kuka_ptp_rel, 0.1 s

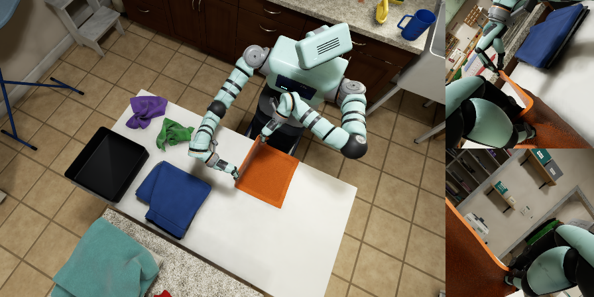R joints 73 25 -4 64 122 -100 -24, 641 -59 987, 6 56 -83, 8 82 56, 0, tips 14 36 104, 19 42 105, 4 35 104. L joints 114 41 -71 127 100 -115 134, 432 -27 996, 14 1 -99, -96 25 -13, 0, tips 13 -34 104, 18 -42 105, 3 -42 106. Torso joints 160. Base. Camera 927 10 2014, -34 -16 -93, -45 89 1

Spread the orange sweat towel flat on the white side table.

R: PTP_REL {A1 -0.78, A2 0.98, A3 0.12, A4 -1.07, A5 0.92, A6 -1.90, A7 -1.48}
L: PTP_REL {A1 -1.58, A2 -2.68, A3 -0.41, A4 -1.58, A5 -2.74, A6 0.40, A7 -0.79}
